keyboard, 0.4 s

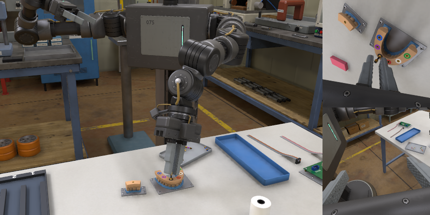R -272 140 1213, 89 42 -18, -15 -10 -98, 110. L 27 427 674, -17 87 -47, 80 40 45, 13. Camera 480, 0 37 93, 100 0 0

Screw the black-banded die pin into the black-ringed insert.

L> i8 q42 j23
